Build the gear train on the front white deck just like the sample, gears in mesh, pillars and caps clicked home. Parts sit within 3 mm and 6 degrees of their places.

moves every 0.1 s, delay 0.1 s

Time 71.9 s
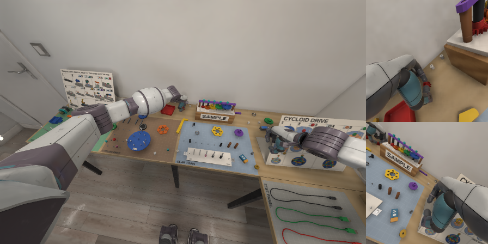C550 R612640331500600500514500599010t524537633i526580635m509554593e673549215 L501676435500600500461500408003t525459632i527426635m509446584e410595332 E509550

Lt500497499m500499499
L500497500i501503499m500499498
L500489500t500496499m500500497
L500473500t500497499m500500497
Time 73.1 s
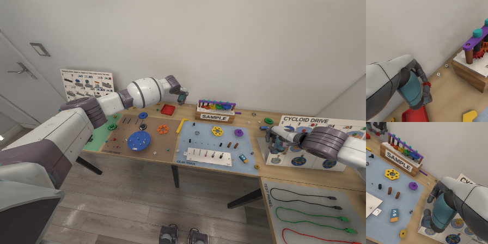C550 R612640331500600500514500599010t524537633i526580635m509554593e673549215 L500659434500600500461500408002t524459633i527427635m509445584e405587334 E509550

hold
hold
L501500500
hold
hold
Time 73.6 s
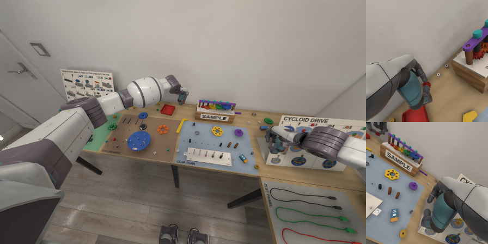C550 R612640331500600500514500599010t524537633i526580635m509554593e673549215 L501658435500600500461500408002t524459633i527427635m509445584e406587334 E509550

hold
L500498500
L500496499
L500491495500499499500
L502488488
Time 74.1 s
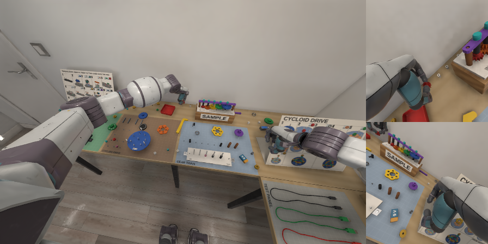C550 R612640331500600500514500599010t524537633i526580635m509554593e672549215 L501656434500600500461500408002t524459633i527427635m509445584e405587334 E509550

L503487477501498500500
L505488466501498500500
L507493456501497500500t501497499i501503499e480502490
L509496450500497500500
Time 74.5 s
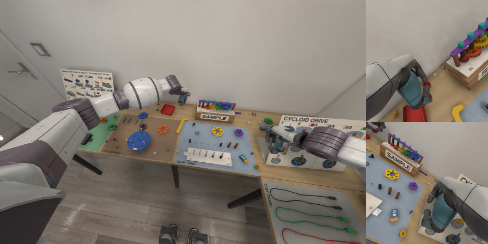C550 R612640331500600500514500599010t524537633i526580635m509554593e673549215 L503651421501600502464502407002t524459633i527427635m509445584e398587330 E509550

L509500446500496500500i500504498m500500499
L509501445500496499500t501496498i500504498m500500497
L509501445500496499500m500500496e488509488
L509501445500496500500t501495498i501505498e491508490
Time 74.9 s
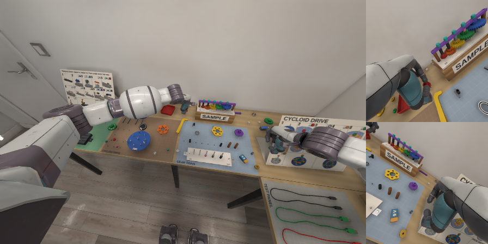C550 R612640331500600500514500599010t524537633i526580635m509554593e673549215 L507651399502600503470504405001t525458633i527427635m509445582e391591325 E509550

L510501445500496500500m500499497e494510491
L510502444500497500500e497513491
L510501445500497500500e499513492
L509500445500496501500e502514493
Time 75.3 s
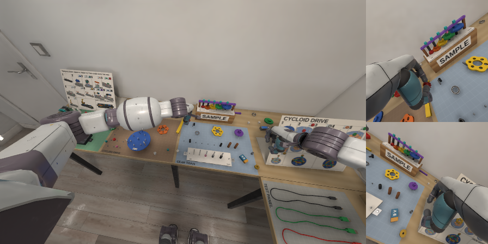C550 R612640331500600500514500599010t524537633i526580635m509554593e672549215 L511651377503600505474505403002t525458633i527427635m509444579e389596321 E509550

L509502444500496501500e505516493
L510502444501496500500e507517494
L510501445501496500500e510518494
L510502446500496501500e513519495
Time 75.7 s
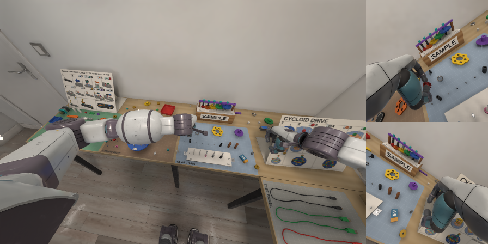C550 R612640331500600500514500599010t524537633i526580635m509554593e673549215 L514651354503600507480507402002t525458633i527427635m509444579e391602318 E509550

L509504450500497501500e515519495
L508506457500497501500e514519495
L506508468
L504507480500499500500
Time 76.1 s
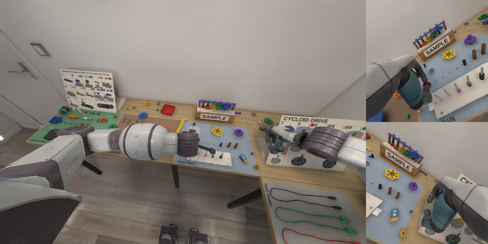C550 R612640331500600500514500599010t524537633i526580635m509554593e672549215 L517653337502600507484508402002t525458633i527427635m509444579e396610315 E509550

L502506490
L501504496t500497499i500503498
L500502499t500498500i500502499m500501502
Lm500501504
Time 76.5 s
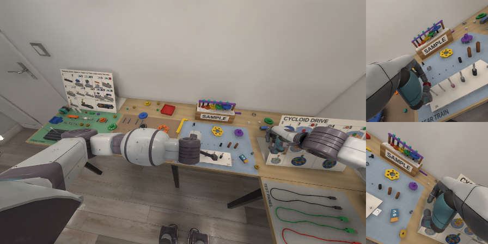C550 R612640331500600500514500599010t524537633i526580635m509554593e673549215 L518655334503600507484508402002t524458633i527427635m509444579e397612314 E509550

L500500500m500501504
Lm500500503
hold
hold
hold
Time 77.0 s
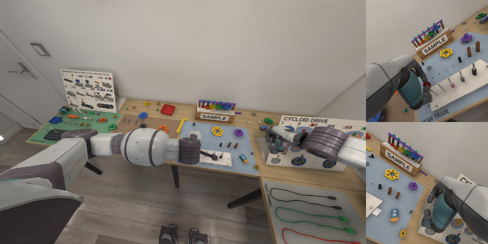C550 R612640331500600500514500599010t524537633i526580635m509554593e673549215 L518655334502600507484508402002t524459634i527427635m509445584e397612314 E509550

hold
L499501500
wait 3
L500501499499499502500
L500503499498499504500
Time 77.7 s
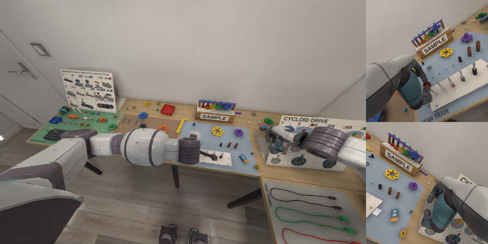C550 R612640331500600500514500599010t524537633i526580635m509554593e673549215 L517655334502600507485507401002t524459634i527427635m509445584e397612314 E509550

L501505499
L500507500
L500507500
L499506500
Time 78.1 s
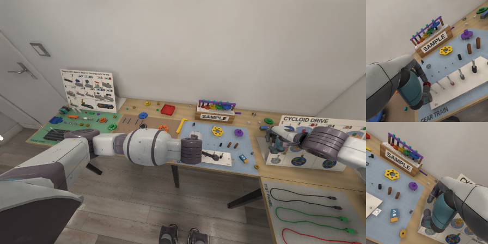C550 R612640331500600500514500599010t524537633i526580635m509554593e672549215 L517657334499600505485505401002t524459634i527427635m509445584e398613314 E509550

hold
hold
hold
L500506500e500499501
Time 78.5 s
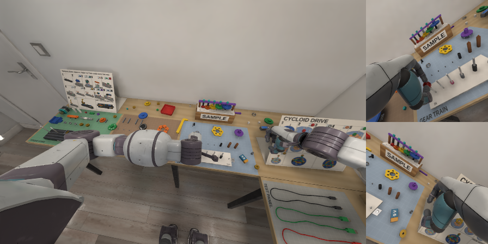C550 R612640331500600500514500599010t524537633i526580635m509554593e673549215 L517659334499600505485505401002t524459634i527427635m509445584e398613314 E509550

L500513500
L500521500
L500526500
L500527500
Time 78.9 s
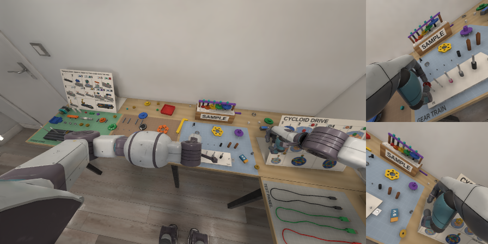C550 R612640331500600500514500599010t524537633i526580635m509554593e672549215 L517665334499600505485505401002t524459634i527427635m509445584e398615312 E509550

L499524500e499505494
L500517500
L500510500m500500501
L500505500
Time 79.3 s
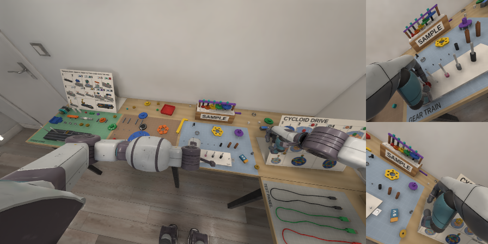C550 R612640331500600500514500599010t524537633i526580635m509554593e673549215 L517673334499600505485505401002t524459634i527427635m509445584e398617310 E509550

hold
Lt501497499
Li501504498m500500499
Li501503499m500500498
L499501500t500499500i500501500m500500499
L500500500t500501500i500499500m500500501
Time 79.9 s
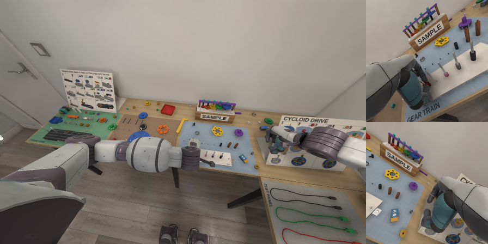C550 R612640331500600500514500599010t524537633i526580635m509554593e673549215 L517674334499600505485505401002t525459633i527427635m509445583e398617310 E509550

hold
Lt500501500i500499500
Lt500502500i500499500
Lt500504500i499496500
L500498500t500508501i499491500m500500503
L500494500t500511501i498489500m500501505
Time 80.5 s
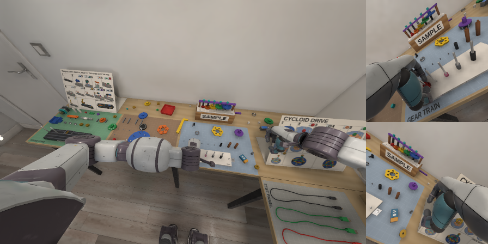C550 R612640331500600500514500599010t524537633i526580635m509554593e673549215 L517673334499600505485505401009t524463633i526422635m509445585e398617310 E509550

L500485500m500501506
L499476500t500503500m500500505e500491508
L497466501i500499500e498487511
L493460503i500501500e495484511
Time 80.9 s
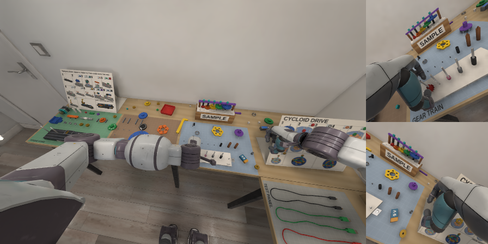C550 R612640331500600500514500599010t524537633i526580635m509554593e672549215 L517664334499600506485506401020t524470634i525414635m509446592e397614313 E509550

L484464507t500499500m500500501e485482506
L474472512e474478501
L462484516499500501500e461475493
L454491519e453472485
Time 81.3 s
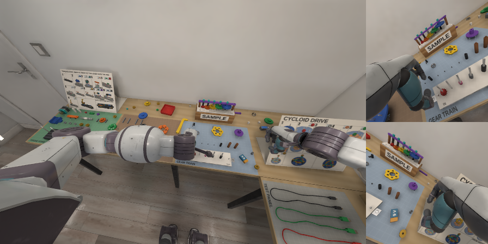C550 R612640331500600500514500599010t524537633i526580635m509554593e672549215 L507652338499600506485505401019t524469634i525415635m509446593e388605313 E509550

L448497521499500500500e448470479
L447499522e448469475
L446501522e450468473
L447499523e454466472
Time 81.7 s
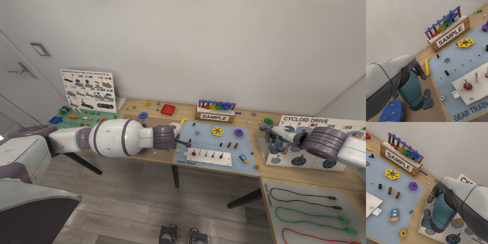C550 R612640331500600500514500599010t524537633i526580635m509554593e673549215 L486652347498600505485505401018t524469634i525415635m509446593e367593304 E509550

L446500522499499499500e458466471
L446500522e462467470
L446500523499500500500e466468470
L447499523e470468471
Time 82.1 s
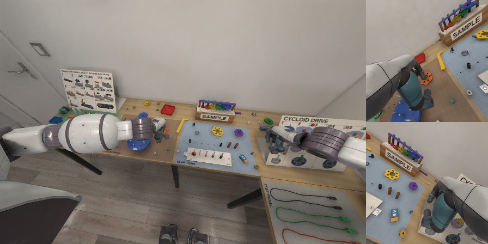C550 R612640331500600500514500599010t524537633i526580635m509554593e673549215 L464652356499600504485503401018t524469634i525415635m509446593e351579292 E509550

L447499522e473469472
L446500522
L446500522499499499500
L446500522
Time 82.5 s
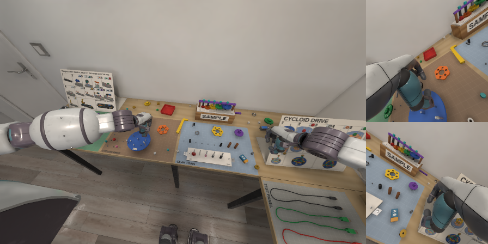C550 R612640331500600500514500599010t524537633i526580635m509554593e672549215 L442651365499600503485503401018t524469634i525415635m509446593e342567280 E509550

L447500522
L447500522
L447499522500500500500
L446500522
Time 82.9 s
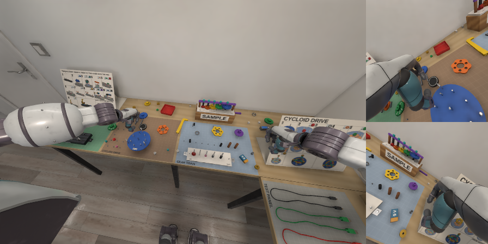C550 R612640331500600500514500599010t524537633i526580635m509554593e673549215 L420651374499600502486502401018t524469634i525415635m509446593e337559272 E509550

L446500523
L446500522499499500500
L447499522
L447499522
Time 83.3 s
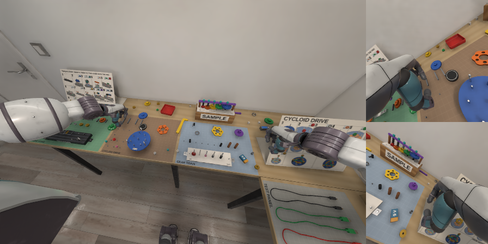C550 R612640331500600500514500599010t524537633i526580635m509554593e673549215 L398651383499600501486501401018t524469634i525415635m509446593e334555267 E509550

L447500522500500500500
L447500522
L447500522e500496501
L447500522e501497504
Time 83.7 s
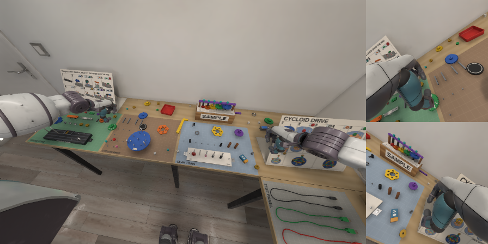C550 R612640331500600500514500599010t524537633i526580635m509554593e673549215 L377651392500600501486501401018t524469634i525415635m509446593e334554267 E509550

L447500522500499500500
L449502521499499500500
L454506519
L461512516
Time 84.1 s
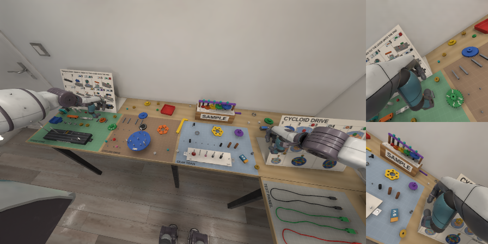C550 R612640331500600500514500599010t524537633i526580635m509554593e673549215 L356652400500600500487500401018t524469634i525415635m509446593e335555270 E509550

L472521511
L483527507
L492528503
L497524501
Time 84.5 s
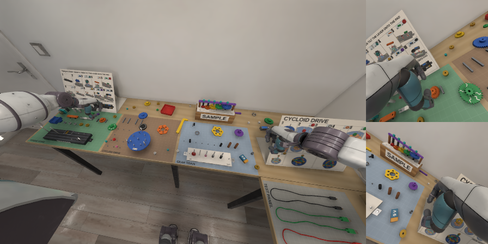C550 R612640331500600500514500599010t524537633i526580635m509554593e673549215 L348662404500600500487500401018t524469634i525415635m509446593e338560275 E509550

L499515500
L500509500
hold
L501501500
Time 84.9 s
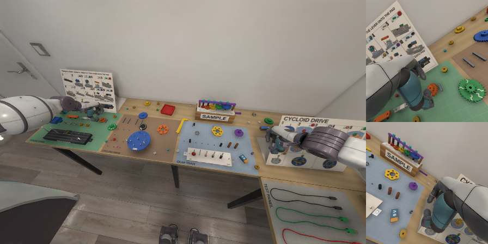C550 R612640331500600500514500599010t524537633i526580635m509554593e673549215 L347666404500600500487500401018t524469634i525415635m509446593e339562276 E509550

hold
hold
L499502500500501500500
L499504501
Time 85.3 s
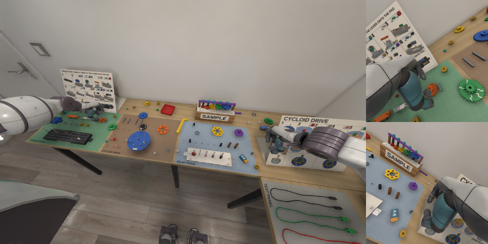C550 R612640331500600500514500599010t524537633i526580635m509554593e672549215 L347667404500600500487500401018t524469634i525415635m509446593e339563276 E509550

L499511502499501500500
L498516502499502499500
L498520501
L499519501
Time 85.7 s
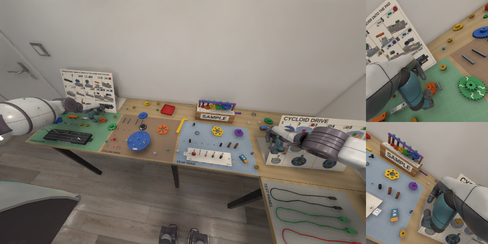C550 R612640331500600500514500599010t524537633i526580635m509554593e672549215 L347672404500600499484499401018t524469634i525415635m509446593e340566278 E509550

L500514501
L499509500
L500505500
L500503500
